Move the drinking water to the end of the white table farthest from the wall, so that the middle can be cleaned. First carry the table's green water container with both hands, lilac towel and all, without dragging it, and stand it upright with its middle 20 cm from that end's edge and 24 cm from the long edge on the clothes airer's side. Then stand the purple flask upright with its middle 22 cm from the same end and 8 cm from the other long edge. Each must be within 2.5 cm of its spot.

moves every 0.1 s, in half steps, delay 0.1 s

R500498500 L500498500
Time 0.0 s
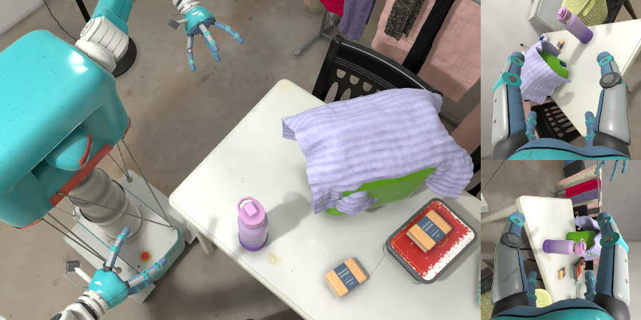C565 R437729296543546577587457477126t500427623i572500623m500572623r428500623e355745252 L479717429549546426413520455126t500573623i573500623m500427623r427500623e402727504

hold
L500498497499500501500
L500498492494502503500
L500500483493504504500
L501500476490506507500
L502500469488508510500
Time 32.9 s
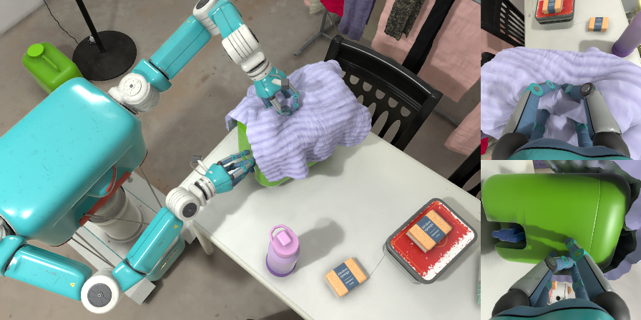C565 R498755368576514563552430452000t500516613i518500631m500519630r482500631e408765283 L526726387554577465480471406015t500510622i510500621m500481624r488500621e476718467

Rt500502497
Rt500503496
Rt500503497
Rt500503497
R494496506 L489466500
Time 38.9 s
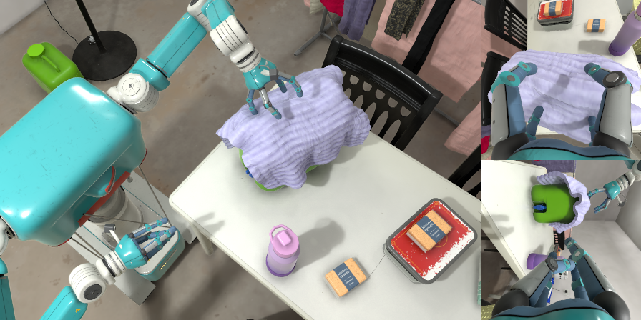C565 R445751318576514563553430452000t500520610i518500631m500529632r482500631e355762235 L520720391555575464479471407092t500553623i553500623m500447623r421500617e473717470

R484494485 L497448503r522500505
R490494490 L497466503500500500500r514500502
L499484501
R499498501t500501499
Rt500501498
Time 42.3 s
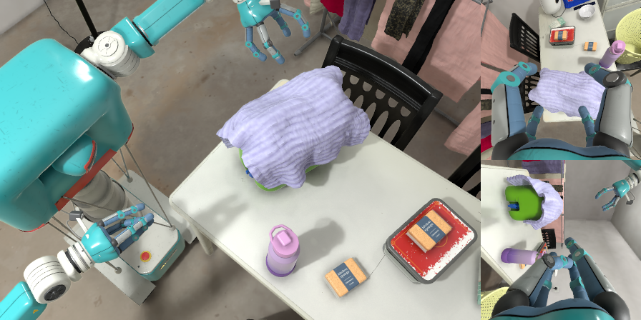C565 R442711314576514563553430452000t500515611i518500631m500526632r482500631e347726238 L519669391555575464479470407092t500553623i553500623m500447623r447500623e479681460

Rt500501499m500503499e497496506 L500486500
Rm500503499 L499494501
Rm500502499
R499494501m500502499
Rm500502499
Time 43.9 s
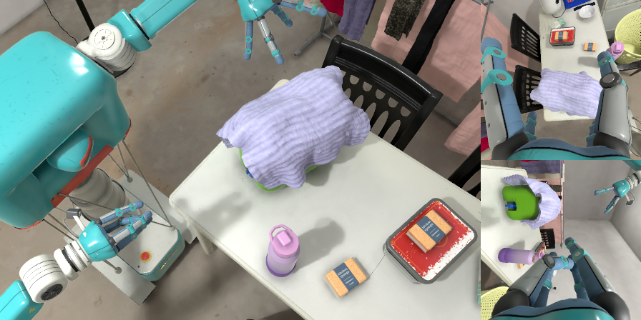C565 R442708314576514563553430452000t500517610i518500631m500526630r482500631e346724239 L520666391555576464479471407126t500573623i595500610m500427623r408500612e479677461

Rt500504500m500496500 L498508482503504500500t500488500m500512500
Rm500496500 L498520465506508500500t500489500m500510500r498500498
Rt500503499m500496500 L496532446507514501500t500495501i499500501m500509502r499500499
Rm500497500 L494544431510518501500t500502500i500500499m500502500r498500498
L492550421510518501500t500501499r498500498
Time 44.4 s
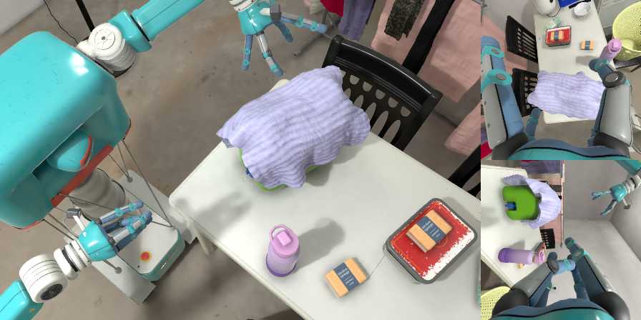C565 R442708314576514563553430452000t500520610i518500631m500525631r482500631e346724239 L519671383552577464473474407107t500560624i596500609m500440624r406500610e482678456

L492554415513520501500t500499499i501500499
Rm500497500 L492554415513522501500t500493501i500500501m500511501r499500499
Rt500501499 L494552417510520501500t500483501i498500502m500526499r501500501
L492552415510520501500t500500499i500500501m500498499r497500497
Rm500497500 L492552415511520500500t500505499r497500497
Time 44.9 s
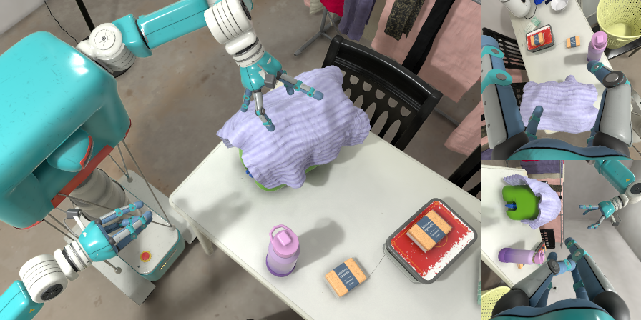C565 R442708314576514563553430452000t500521610i518500631m500526631r482500631e346724239 L517687360544582463456484412090t500554624i596500609m500451624r407500611e489683441

L494554414511520500500
Rm500497499 L494554414510518501500r498500498
Rm500497499 L494552417510518501500
L494552417510518501500r498500498
Rm500497499 L492554418510518501500m500499500
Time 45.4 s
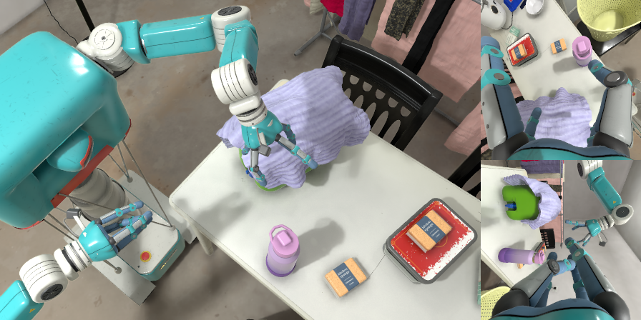C565 R442708314576514563553430452000t500520611i518500631m500526631r482500631e346724239 L515703336537586465441492420104t500559623i596500609m500441623r407500611e492689421

L494556420510518501500r498500498
L497558422508516500500r498500498
Rm500497500 L501560438508514500500
L506560456507512501500r495500496
L508552472504510501500
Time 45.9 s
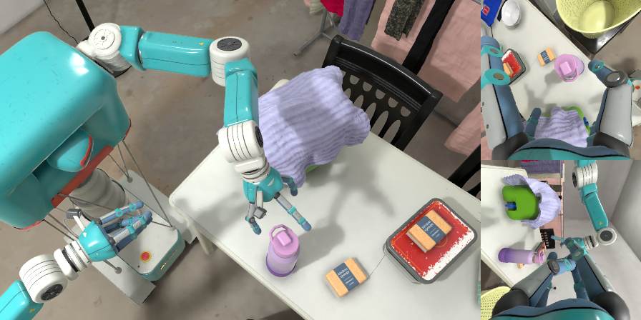C565 R442708314576514563553430452000t500521610i518500631m500525631r482500631e346724239 L513720315530590468429499430105t500559623i596500609m500441623r409500613e490694402

L507538484503506500500
L504520493
hold
Rm500497499 L499498501499502499500
hold
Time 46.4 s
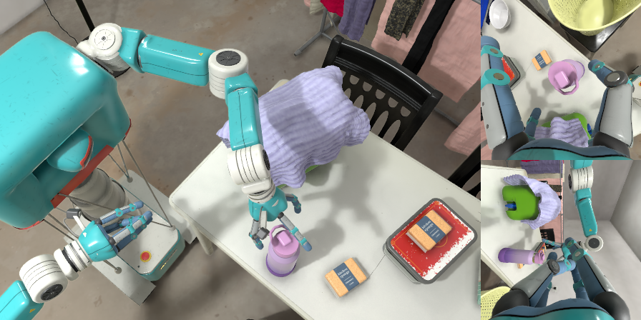C565 R442708314576514563553430452000t500521611i518500631m500525631r482500631e346724239 L515729311528591469425500433105t500559623i596500609m500441623r404500609e489698397

L499496501500500500500t500499500m500501500
L500502500t500495500m500506500
Rm500497500 L500512497
L503526494m500506500
L507538493t500498500m500506500
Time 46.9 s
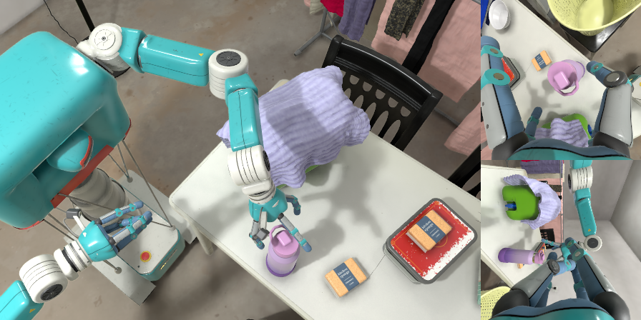C565 R442708314576514563553430452000t500521611i518500631m500525631r482500631e346724239 L515731310528591468425500434097t500556623i596500609m500445623r404500609e489699398

Rm500497500 L507544490m500506500
L507546490t500498500m500506500
L505540491t500497500m500505500
Rm500497499 L507534493t500496500m500505500
Rm500498499 L507526493t500496500m500505500
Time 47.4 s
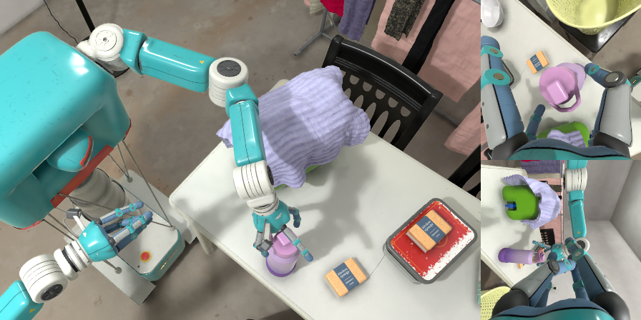C565 R442708314576514563553430452000t500520611i518500631m500526632r482500631e346724239 L517743308528591468425500434086t500553623i596500609m500453623r404500609e488705396

Rm500498499 L506522494t500496500m500505500
Rm500497499 L506522494t500497500m500505500
L504520496t500497500m500505500
Rm500497500 L503512497t500496500m500505500
Rm500497500 Lt500495500m500505500
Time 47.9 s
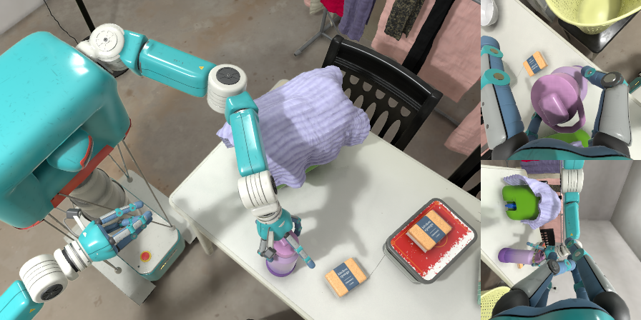C565 R442708314576514563553430452000t500521610i518500631m500525631r482500631e346724239 L519750306528591468425500434074t500547623i596500609m500459623r404500609e487708393

Lt500495500m500505500
Rt500502499 Lt500495500m500505500
Lt500495500m500505500
Lt500495500m500505500
Rt500501499 Lt500495500m500502500
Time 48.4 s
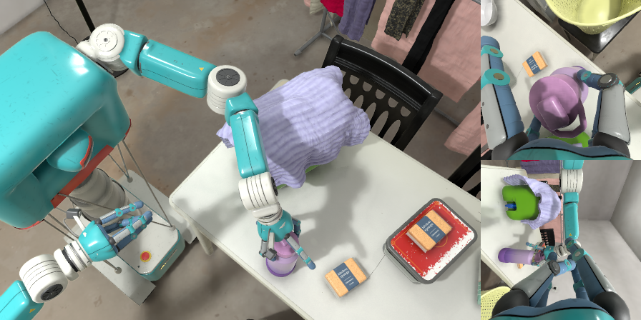C565 R442708314576514564553430452000t500521611i518500631m500526631r482500631e346724239 L519751305528591468425500434060t500540623i596500609m500466623r404500609e487709393

Lt500495500m500499500
Rm500497500 Lt500495500m500499500
Rm500497499 Lt500495500
Lt500499500m500502500
Lt500490496i498500502m500516495r501500501
Rm500496499 L499494501t500480492i495500504m500530488r503500503
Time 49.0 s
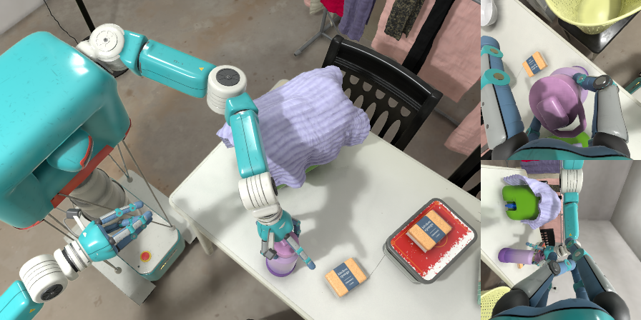C565 R442708314576514564553430452000t500521611i518500631m500525631r482500631e346724239 L519751305528591468425500434054t500533624i596500609m500466623r404500609e487709393

Rm500497500 L499488501t500475489i495500504m500536482r506500505
L497478500i495500504m500534483r507500505
L497468500t500475489i495500504m500534483r506500504
L497464500i495500504r505500504
Rm500497499 L497464503i494500504r506500504
